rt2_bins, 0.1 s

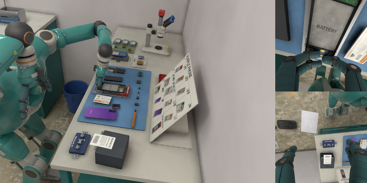R 308 -251 275, 0 0 -100, 0 100 0, 126, tips 0 -75 146, 12 74 147, -12 74 147. L 384 200 33, -18 2 -98, 25 -97 -7, 1, tips 0 10 129, 12 -10 131, -12 -5 129. Base. Camera 694 -777 782, -7 79 -60, 98 15 9

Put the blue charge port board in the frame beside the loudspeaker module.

0 128 128 128 128 128 128 0 128 128 128 128 128 128 128 128 128 128 128 128 128 128 128 241 128 129 128 128 127 128 128 126 128 128 128 128
